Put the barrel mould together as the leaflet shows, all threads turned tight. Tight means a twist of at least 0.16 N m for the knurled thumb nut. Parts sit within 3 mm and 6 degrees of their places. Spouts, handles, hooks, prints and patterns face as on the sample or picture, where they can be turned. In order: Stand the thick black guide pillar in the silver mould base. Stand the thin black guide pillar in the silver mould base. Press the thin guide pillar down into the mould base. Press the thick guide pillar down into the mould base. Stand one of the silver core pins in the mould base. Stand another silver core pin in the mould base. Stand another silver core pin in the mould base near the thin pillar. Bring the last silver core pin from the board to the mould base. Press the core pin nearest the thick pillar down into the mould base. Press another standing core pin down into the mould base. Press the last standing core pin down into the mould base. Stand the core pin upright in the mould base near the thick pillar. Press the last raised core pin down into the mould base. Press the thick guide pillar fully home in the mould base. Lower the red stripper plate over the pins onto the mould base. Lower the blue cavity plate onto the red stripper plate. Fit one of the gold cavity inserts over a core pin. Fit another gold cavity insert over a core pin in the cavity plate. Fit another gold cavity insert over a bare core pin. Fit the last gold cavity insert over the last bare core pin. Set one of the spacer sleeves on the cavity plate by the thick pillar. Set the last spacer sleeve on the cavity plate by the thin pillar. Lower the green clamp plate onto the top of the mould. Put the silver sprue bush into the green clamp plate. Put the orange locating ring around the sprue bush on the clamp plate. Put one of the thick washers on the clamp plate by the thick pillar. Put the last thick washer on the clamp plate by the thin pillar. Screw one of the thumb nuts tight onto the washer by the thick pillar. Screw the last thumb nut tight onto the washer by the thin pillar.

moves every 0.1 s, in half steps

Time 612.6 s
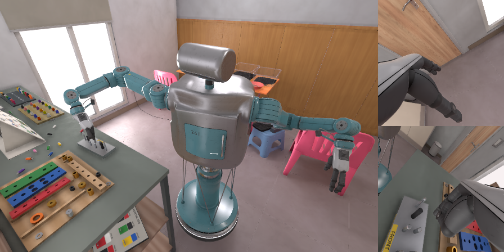C534 R377643439504600495560493421000t521544580i518545624m506544574e408586507 L646656383500600500533500595096t515512623i521394624m504394625e626635462

R522526526479514484500
R517532520480512485500
R510530512484508490500i499502501
R504522505
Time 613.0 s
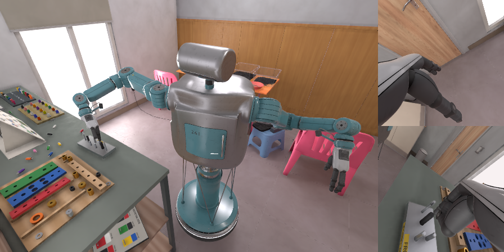C534 R381649443513597480552476418000t521544580i518547624m506544574e413590512 L646656383500600500533500595096t515512623i521394624m504394625e626635462

R501516502
R498516501500500500500i500501500
R497520503
R495528504i500502501
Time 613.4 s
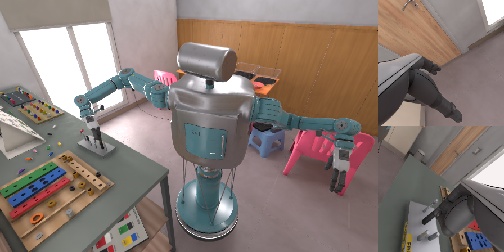C534 R381650443514597478551474418000t521544580i517547624m506544574e413591512 L646656383500600500533500595096t515512623i521394624m504394625e626635462

R495532504i500501500
R497534505
Ri500501500
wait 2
R497538505
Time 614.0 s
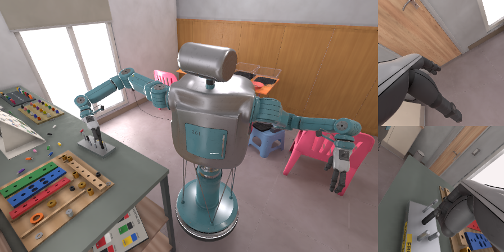C534 R381650443514596477551473418000t521544580i518547624m506544574e412591512 L646656383500600500532500595096t515512623i521394624m504394625e626635462

R497542505
R497544505
R494504499500500500500i499502501
hold
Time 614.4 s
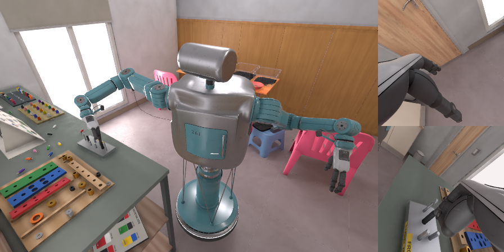C534 R381650443515596476551472418000t521544580i517547624m506544574e413591512 L646656383500600500532500595096t515512623i521394624m504394625e626635462

Ri499503501
hold
hold
R502506499504498502500
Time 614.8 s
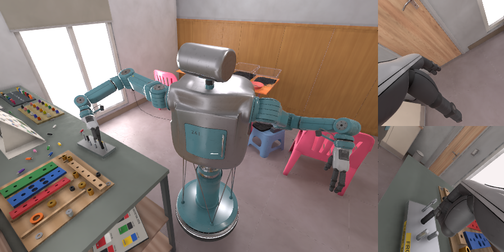C534 R381650443514596476551472418000t521544580i517548625m506544574e413591512 L646656383500600500533500595096t515512623i521394624m504394625e627635462

R502506499507498502500
R503506497
R503504500
R503500500
